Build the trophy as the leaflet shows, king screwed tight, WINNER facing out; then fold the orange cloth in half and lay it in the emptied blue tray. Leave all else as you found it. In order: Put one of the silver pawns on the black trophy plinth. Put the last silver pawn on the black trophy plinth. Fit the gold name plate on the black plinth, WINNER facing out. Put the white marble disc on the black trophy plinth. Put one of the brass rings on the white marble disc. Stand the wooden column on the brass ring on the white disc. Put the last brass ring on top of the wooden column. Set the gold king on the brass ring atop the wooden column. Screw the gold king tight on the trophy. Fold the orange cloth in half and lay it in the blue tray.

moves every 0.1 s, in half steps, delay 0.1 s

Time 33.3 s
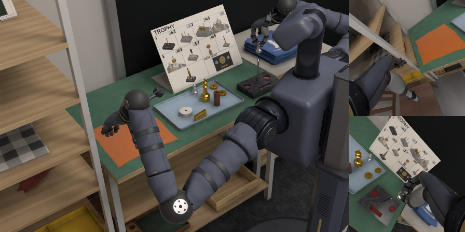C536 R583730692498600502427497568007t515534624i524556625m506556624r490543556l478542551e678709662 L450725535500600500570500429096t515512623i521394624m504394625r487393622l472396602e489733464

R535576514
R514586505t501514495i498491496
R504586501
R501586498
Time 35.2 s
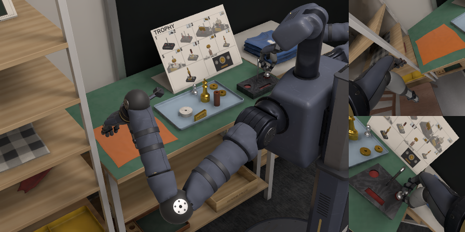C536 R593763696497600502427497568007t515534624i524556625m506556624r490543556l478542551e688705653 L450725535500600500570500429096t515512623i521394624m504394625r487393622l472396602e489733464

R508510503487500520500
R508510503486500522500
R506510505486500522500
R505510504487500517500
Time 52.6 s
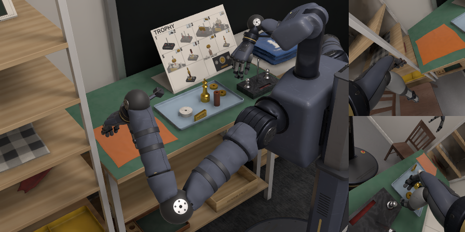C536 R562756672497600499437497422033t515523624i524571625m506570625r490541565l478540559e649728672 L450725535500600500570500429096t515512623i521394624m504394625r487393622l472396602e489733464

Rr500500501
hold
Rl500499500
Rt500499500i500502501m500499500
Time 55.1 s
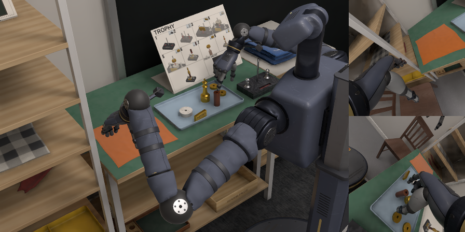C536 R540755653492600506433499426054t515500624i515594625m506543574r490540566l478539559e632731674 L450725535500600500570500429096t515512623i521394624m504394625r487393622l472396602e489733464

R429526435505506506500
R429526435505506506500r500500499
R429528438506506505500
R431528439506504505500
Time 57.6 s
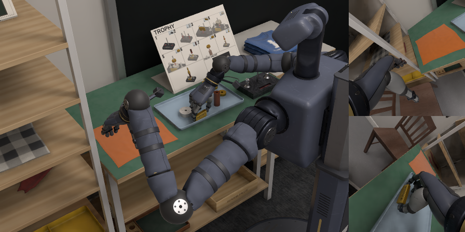C536 R514775631487598514428500431042t515507624i515585625m506544574r490540566l478539559e609742667 L450725535500600500570500429096t515512623i521394624m504394625r487393622l472396602e489733464

Rt500505500i500494500m500500499
Rt501511500i501489500m500500497r500500497l501501498
Rt501516499i501485499l501501497
Rm500500497r500500497
Rt501515499i501485499m500500497r500500497l501501498
Rm500500497r500500497l501501498
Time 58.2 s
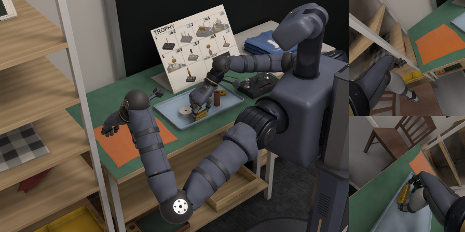C536 R514775631486598514428500431040t515509625i515583625m506544571r490540563l479540556e609742667 L450725535500600500570500429096t515512623i521394624m504394625r487393622l472396602e489733464

Rm500500497l500500498
Rt500515499m500500497r500500497l500500498
R503492502
R509470507m500500497r500501497l500501498
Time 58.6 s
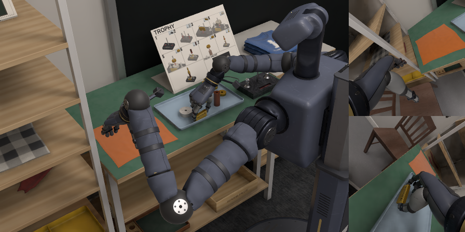C536 R514775631487598514428500431040t515509625i515583626m506544567r490540559l479540554e609742667 L450725535500600500570500429096t515512623i521394624m504394625r487393622l472396602e489733464

R531462522500502500500e530472520
R563476539500504500500m500500497l500501498
R585492553500506500500m500501498r499501499
R593498557498506499500
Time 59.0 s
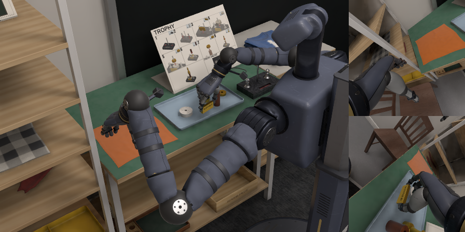C536 R523768637486598514427500432040t515509625i515583626m506544564r490541557l478541552e617738671 L450726535500600500570500429096t515512623i521394624m504394625r487393622l472396602e489733464

R592498558498506499500
R590498557r500501499
R590496557501506498500
R590496557501506498500
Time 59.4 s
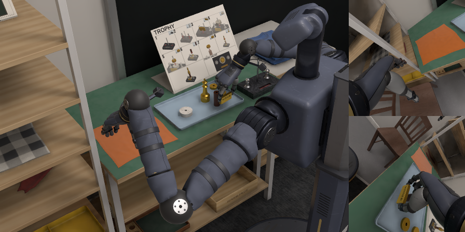C536 R544766649487598514424499435040t515509625i515583626m506545563r490542556l478541551e640734672 L450725535500600500570500429096t515512623i521394624m504394625r487393622l472396602e489733464

R591498555500506497500
R590498557498506499500
R590496557500506500500
R590496557501506498500
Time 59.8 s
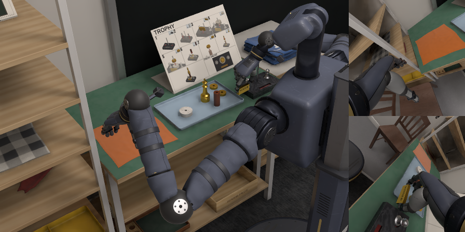C536 R564764662488598515421499439040t515509625i515583626m506545563r490542556l478541551e662726668 L450725535500600500570500429096t515512623i521394624m504394625r487393622l472396602e489733464

R590496557500506497500
R590498557498506499500
R573510546500504500500
R544530529
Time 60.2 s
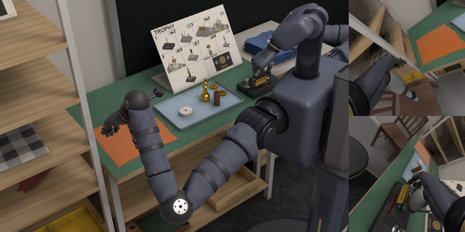C536 R583762674489598515418499443040t515509625i515583626m506545563r490542556l478541551e680713660 L450725535500600500570500429096t515512623i521394624m504394625r487393622l472396602e489733464

R519536512
hold
R498510499
hold
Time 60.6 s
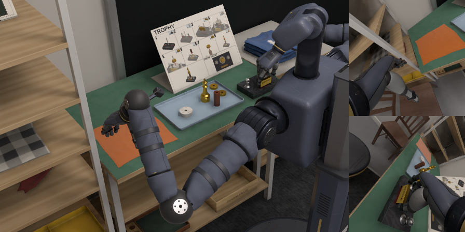C536 R588767676489598515418500443040t515509625i515583626m506545563r490542556l478541551e683710657 L450725535500600500570500429096t515512623i521394624m504394625r487393622l472396602e489733464

hold
R500510497500502500500
R501514498
hold
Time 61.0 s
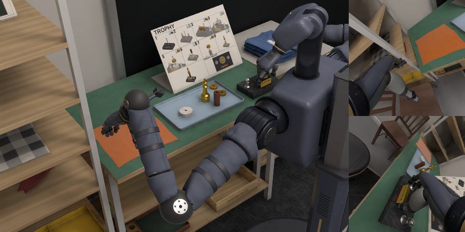C536 R588767676489598515418500443040t515509625i515583626m506545563r490542556l478541551e684710657 L450725535500600500570500429096t515512623i521394624m504394625r487393622l472396602e489733464

hold
hold
R498508499500500503500
R498512499
R498514499
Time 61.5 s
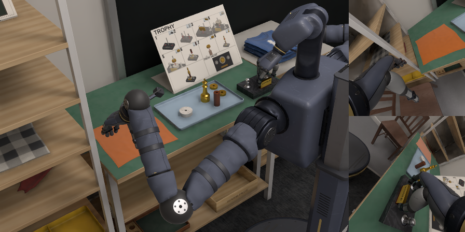C536 R588768676488598516418499443040t515509625i515583626m506545563r490542556l478541551e684709657 L450725535500600500570500429096t515512623i521394624m504394625r487393622l472396602e489733464

R498512499
R498510499
hold
hold
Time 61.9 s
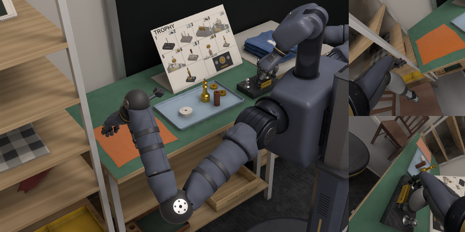C536 R588769676488598516418499443040t515509625i515583626m506545563r490542556l478541551e684710657 L450725535500600500570500429096t515512623i521394624m504394625r487393622l472396602e489733464

hold
R498510499
R498514499
hold
hold
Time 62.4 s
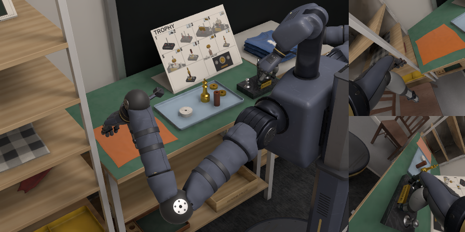C536 R588771676488598516418499443040t515509625i515583626m506545563r490542556l478541551e684710657 L450725535500600500570500429096t515512623i521394624m504394625r487393622l472396602e489733464

hold
Rt501508500i501493500
Rt500501500i500499500
Rt500498500i500501500
Rt500497500i500502500
Rt500496500i500503500
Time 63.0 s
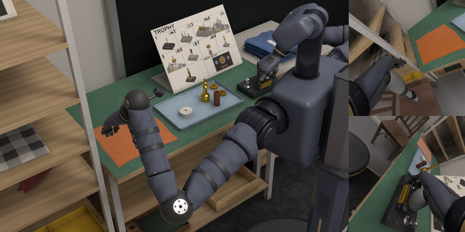C536 R588771676488598516418499443043t515507625i515584626m506545563r490542556l478541551e684710657 L450725535500600500570500429096t515512623i521394624m504394625r487393622l472396602e489733464

Rt500494500i500508500m500499503r500499502l500499501
Rt500496500m500499507r500497503l501497503
Rm500498507r500498506l501498505
R497494498499502502500m500500506l500499503
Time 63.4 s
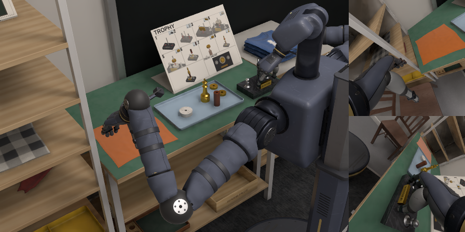C536 R588771676488598516418499443051t515502625i515592626m506544568r490540558l479539553e684710657 L450725535500600500570500429096t515512623i521394624m504394625r487393622l472396602e489733464

R492470491497504500500m500500505r500500503l500500502
R491464488r500500502l500500502
R493482492r500500502
Rr500500502
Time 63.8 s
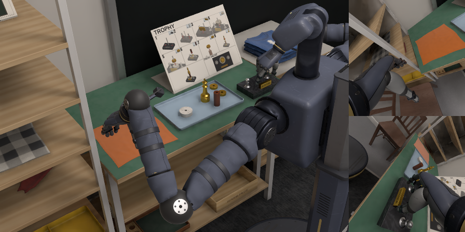C536 R587764674488598515417498445051t515502625i515592626m506543574r490540563l478539557e684709657 L450725535500600500570500429096t515512623i521394624m504394625r487393622l472396602e489733464

Rr500500502l501500502
Rr500500502
hold
Rt500499500l500500501
Rt500498500i501502500m500500505
Rt500494500i504507500m499505522
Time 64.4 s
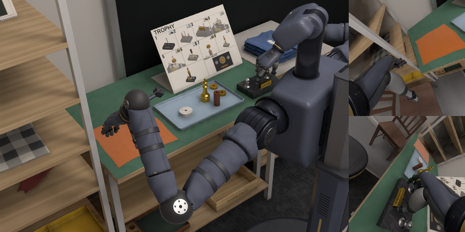C536 R586764674488598515417498445051t515502625i515592626m506543574r490540566l479539559e684709657 L450725535500600500570500429096t515512623i521394624m504394625r487393622l472396602e489733464

Rt500490499i506511499m498527543
Rt501489499i507511499m499552545
Rt501492499m500555528
Rm502535508
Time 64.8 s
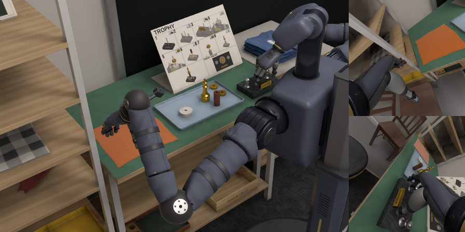C536 R586764674488598515417498445078t515492624i521604625m504567617r490540566l479539559e684709657 L450725535500600500570500429096t515512623i521394624m504394625r487393622l472396602e489733464

Rm502518500
hold
hold
hold
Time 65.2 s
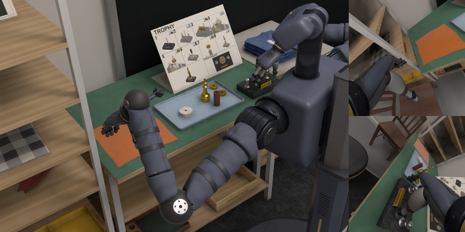C536 R586764674488598515417498445096t516488623i523604625m506605626r490540566l479539559e684709657 L450725535500600500570500429096t515512623i521394624m504394625r487393622l472396602e489733464

hold
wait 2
R492482497500502500500t499509502i500496501m500496500
R481460493497506500500t499516502i500488501m500488500
R449466481491512498500t499515501
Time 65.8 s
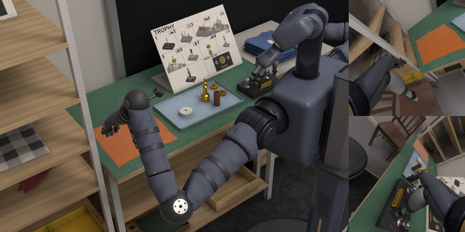C536 R585761674488598514416497446095t515492624i523601626m507604626r490540566l479539559e684709657 L450725535500600500570500429096t515512623i521394624m504394625r487393622l472396602e489733464

R418486472485520496500t500506500m500489500e443550542
R402496467482524497500t500502500i501501499m500496500e423554547
R400496466482526497500t500501500i501498500m500496500
R400498463484526495500i500497500m500497500
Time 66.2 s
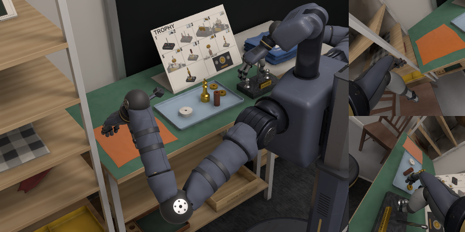C536 R569757668491599505409494459075t515503625i524593626m506592626r490540566l479539559e673718664 L450725535500600500570500429096t515512623i521394624m504394625r487393622l472396602e489733464

R401496464484526495500
R401498464482526497500t500502500i499500500
R401498464482526497500t500500499i500499500
R401496464484526498500t500503500m500498500
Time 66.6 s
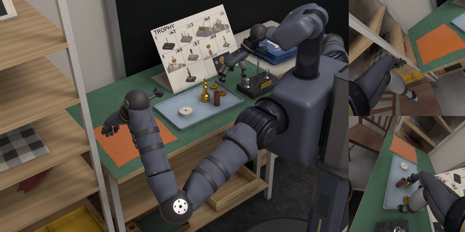C536 R547755660495600493403493478070t515505625i523590626m506590626r490540566l479539559e653727672 L450725535500600500570500429096t515512623i521394624m504394625r487393622l472396602e489733464

R403496465484526498500t500499500m500500499
R403498465484526498500e404508504
R403500465482524497500m500501500e407504499
R403498465482524497500
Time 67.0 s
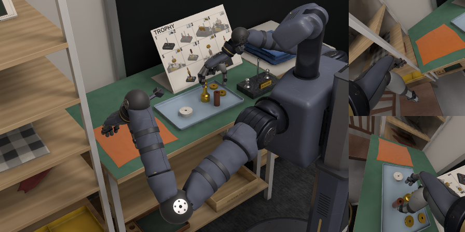C536 R526753652495598482400495498070t515505625i524589626m506589625r490540566l479539559e631730674 L450725535500600500570500429096t515512623i521394624m504394625r487393622l472396602e489733464

R404500464484526498500
R404506464484526498500
R409518467484524498500
R434552477488518499500
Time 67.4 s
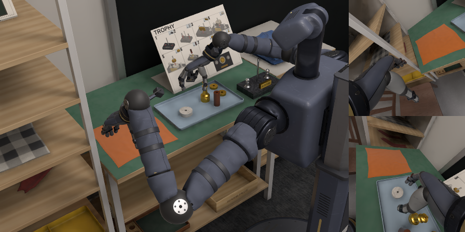C536 R506752644493595470401498517070t515505625i524589626m506590625r490540566l479539559e610731671 L450725535500600500570500429096t515512623i521394624m504394625r487393622l472396602e489733464

R464584487496510499500
R488588496497504500500
R497570500
R502542501
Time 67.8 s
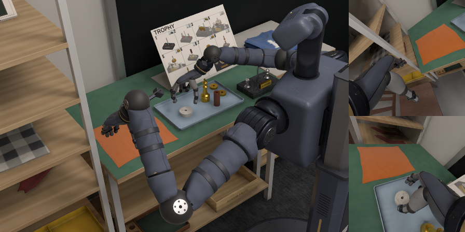C536 R498766642492594466403500523070t515505625i524589626m506590625r490540566l479539559e603738667 L450725535500600500570500429096t515512623i521394624m504394625r487393622l472396602e489733464

hold
hold
hold
hold
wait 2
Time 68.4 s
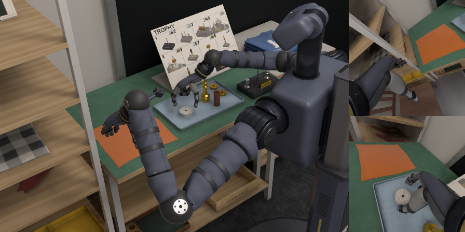C536 R499769642492594466403500523070t515505625i524589626m506590625r490540566l479539559e604740666 L450725535500600500570500429096t515512623i521394624m504394625r487393622l472396602e489733464

R499506502
hold
hold
hold
R498524499
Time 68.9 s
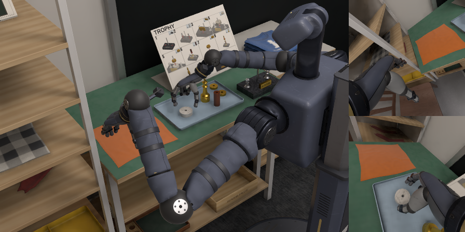C536 R499769642492594466403500523070t515505625i524589626m506590625r490540566l479539559e604740666 L450725535500600500570500429096t515512623i521394624m504394625r487393622l472396602e489733464

R498542496503500500500
R498548496e502510497
R498540499
R500526500
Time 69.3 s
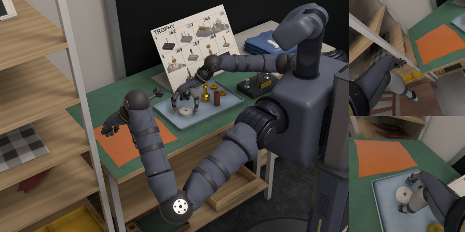C536 R499776642492594467403500523070t515505625i524589626m506590625r490540566l479539559e605742666 L450725535500600500570500429096t515512623i521394624m504394625r487393622l472396602e489733464

hold
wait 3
Rt500504500i500497500m500495500
hold
Rm500495500
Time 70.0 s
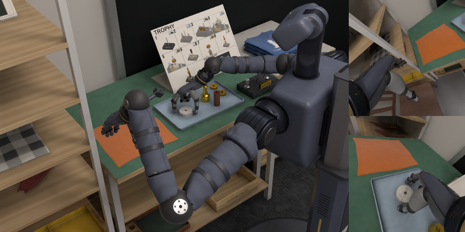C536 R499777642492594467403500523069t515505625i524589626m506589625r490540566l479539559e605743665 L450725535500600500570500429096t515512623i521394624m504394625r487393622l472396602e489733464

Rt500504500i500497500m500495500
Rm500495500
Rt500503500i500497500m500495500
Rt500504500i500496500m500495500
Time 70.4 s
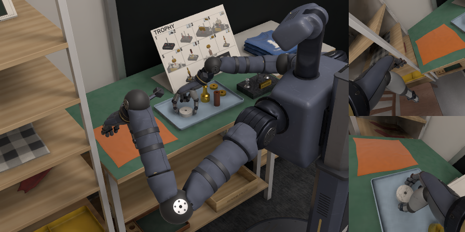C536 R499777642492594467403500523059t515510625i523585626m506582625r490540566l479539559e605743665 L450725535500600500570500429096t515512623i521394624m504394625r487393622l472396602e489733464

Rm500495500
Rt500504500i500496500m500495500
Rt500499500i500495500m500500499
R500508500i500495500
Ri500495500
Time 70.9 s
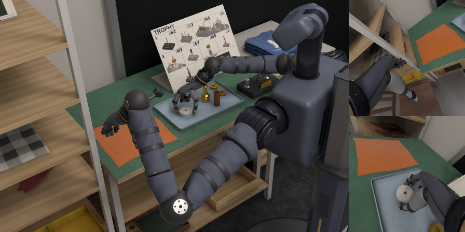C536 R499777642492594467403499523052t515512625i523579626m507579626r490540566l479539559e605743665 L450725535500600500570500429096t515512623i521394624m504394625r487393622l472396602e489733464

Rt500505500i500498500m500498500
Rt501514499i500495499m500494500r500501498l500501498
Rt501522497i499491498m499490498r500500497l501500497
Rt501523496i499489498m499490498l501500497
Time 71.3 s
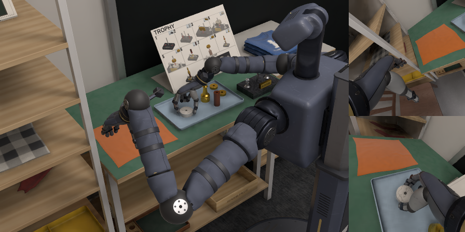C536 R499777642492594467403500523051t515512625i524577626m507578625r490540565l479539559e605743665 L450725535500600500570500429096t515512623i521394624m504394625r487393622l472396602e489733464

Rt502523496i499487498m499488497r500500497l501501498
R498490499r500500497l501500498
R498460499l500500498
R499428502r500500497l500500498
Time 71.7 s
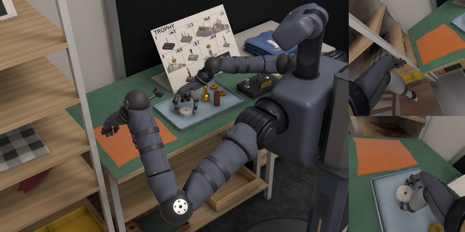C536 R499776642492594467403500523048t515514625i524576626m506577625r490540562l479540556e605743666 L450725535500600500570500429096t515512623i521394624m504394625r487393622l472396602e489733464

R505408504
R523408513r500501497l500501498
R548422527
R569446541498500499500
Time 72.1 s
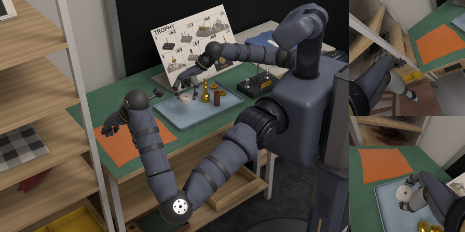C536 R501758643492594468403499523048t515514625i524576626m506577625r490540559l479540553e605735669 L450726535500600500570500429096t515512623i521394624m504394625r487393622l472396602e489733464

R585466550i498488498r500501498l500501499
R592482554e593482521
R594486552e597482515
R592484551r499502499l500501499e595482508
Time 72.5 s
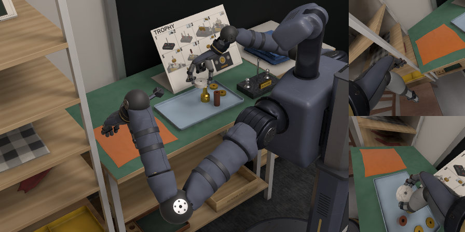C536 R518748653492594467403500524048t515514625i524576626m506577625r490541557l478541552e621730674 L450725535500600500570500429096t515512623i521394624m504394625r487393622l472396602e489733464

R591484553
R592486554
R592486554
R592486554
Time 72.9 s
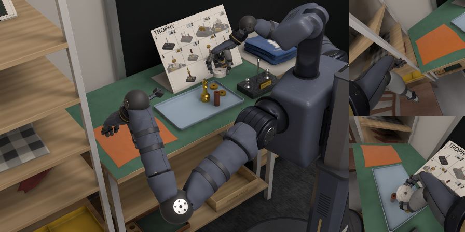C536 R538743664492594467403499523048t515514625i523576626m506577625r490543556l478542551e641726674 L450725535500600500570500429096t515512623i521394624m504394625r487393622l472396602e489733464

R592486551
R592486551
R591484553
R591484553498500499500
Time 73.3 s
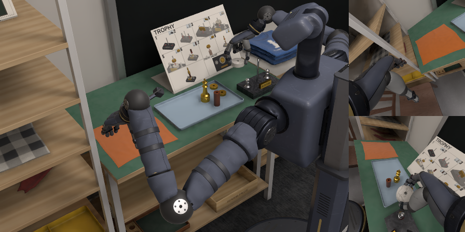C536 R559739675492594467403500523048t515514625i523576626m506577625r490543556l478542551e660721670 L450725535500600500570500429096t515512623i521394624m504394625r487393622l472396602e489733464

R591484553
R575498543
R546524525
R517534511
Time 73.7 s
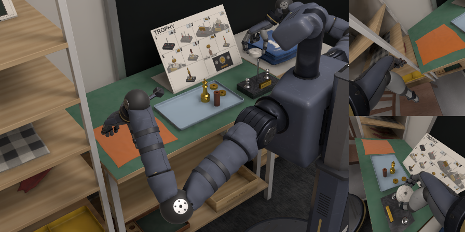C536 R578735686492594467403500524048t515514625i523576626m506577625r490543556l478542551e673715664 L450725535500600500570500429096t515512623i521394624m504394625r487393622l472396602e489733464

R503522502t501523496m501488497
hold
hold
hold
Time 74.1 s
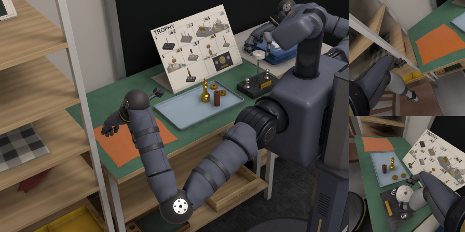C536 R580739687492594466403500523048t515514625i524576626m506577625r490543556l478542551e675714663 L450725535500600500570500429096t515512623i521394624m504394625r487393622l472396602e489733464

hold
hold
R497506498
hold
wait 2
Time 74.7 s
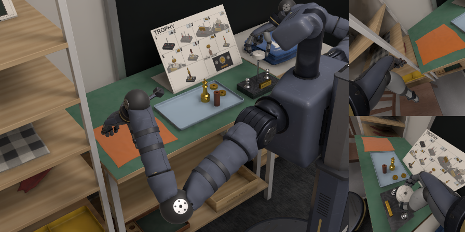C536 R580739687492594466403500523048t515514625i524576626m507577625r490543556l478542551e675714663 L450725535500600500570500429096t515512623i521394624m504394625r487393622l472396602e489733464

R498512499
R500518497503500500500
R500520497
R498518499
